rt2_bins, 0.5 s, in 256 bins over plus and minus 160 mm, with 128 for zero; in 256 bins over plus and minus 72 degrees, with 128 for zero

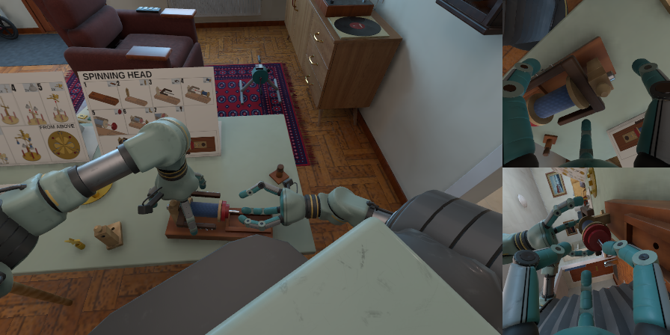R 343 -187 882, 56 82 -9, -60 33 -73, 51, tips 0 -32 147, 29 17 147, -29 17 147. L 437 -57 877, 3 7 -100, 56 82 8, 136, tips 0 76 147, 66 -38 147, -66 -38 146. Base. Head -32 52. Camera 88 -43 1429, 52 -33 -79, -54 -84 0

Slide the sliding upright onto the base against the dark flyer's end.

0 114 159 155 64 79 168 206 128 135 126 121 124 126 136 124 126 140 159 163 121 106 126 7 128 129 128 129 127 128 128 128 128 128 128 128 128 128
